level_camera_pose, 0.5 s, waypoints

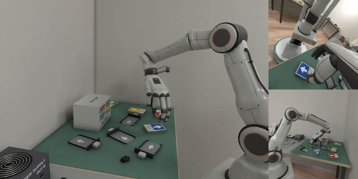R 141 360 867, 0 100 -1, 30 -1 -95, 84, tips 22 14 177, 34 119 178, 9 119 178, -14 57 93, -30 56 85. Base. Camera 1251, 2 27 96, 100 -6 0
R535590467500600499530499405084t500500500i500500500m500500500r500500500l500500500 B500500500

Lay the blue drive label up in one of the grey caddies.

R534599467500600498529499404084
